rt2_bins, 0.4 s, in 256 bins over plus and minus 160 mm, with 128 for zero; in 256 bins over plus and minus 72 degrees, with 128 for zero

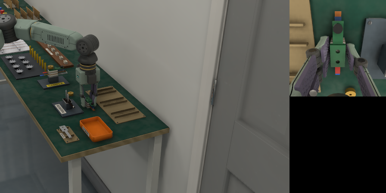R 729 -96 21, 0 0 -100, -100 8 0, 29. Camera -10 -1458 867, 53 71 -47, 82 -58 6

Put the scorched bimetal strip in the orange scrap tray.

0 128 128 137 128 128 128 192
